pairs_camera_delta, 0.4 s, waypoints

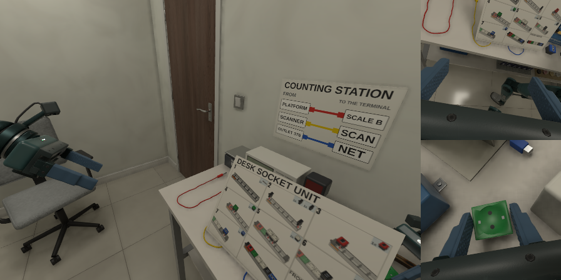R 493 355 470, -67 69 27, -4 -40 92, 51. L -263 75 375, 72 51 47, 48 13 -87, 110. Base. Camera 565, 0 -91 -41

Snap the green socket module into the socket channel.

R: position x=+0 y=+0 z=-1 grip=-9 | base forward=+0 left=+0 turn_left=+0.0
